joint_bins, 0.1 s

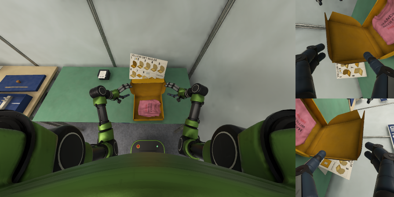R joints 17 0 113 30 -103 -66, 528 -164 328, 48 81 -34, 19 28 94, 91, tips 0 -54 146, 12 54 147, -12 54 147. L joints 14 -3 116 29 -101 -61, 520 151 328, 52 -78 -34, -20 27 -94, 90, tips 0 54 146, 12 -54 147, -12 -53 147. Torso joints 806. Base. Head 0 62. Camera 98 0 993, 47 0 -88, 0 -100 0

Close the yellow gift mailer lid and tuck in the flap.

128 132 125 127 127 130 154 128 128 128 128 128 128 128 128 128 128 132 125 127 126 131 178 128 127 128 128 129 128 128 130 128 128 128 128 128 128 128
